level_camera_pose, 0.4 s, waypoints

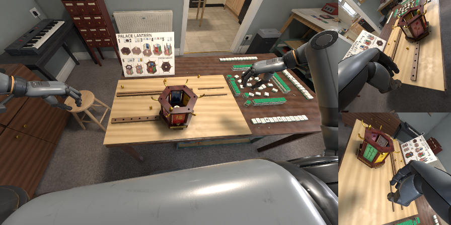R 379 378 393, 0 100 1, -89 -1 45, 20, tips 17 29 124, 25 65 125, 6 65 125, -13 41 66. L -400 380 277, 0 100 1, -73 1 -68, 17, tips 16 -30 124, 25 -63 125, 6 -64 124, -13 -40 66. Base. Head -8 58. Camera 645, 0 84 54, 100 0 0
R595594348500600501411499545020t500500500i500500500m500500500r500500500 L400595319500600501427501432017t500500500i500500500m500500500r500500500 B500500500 E500500

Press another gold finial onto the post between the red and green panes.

R595594348500600501411499545019t499501499m500499500 L401598322497600500424497435016t500499500i500501499m500501500r500500499 B499500500
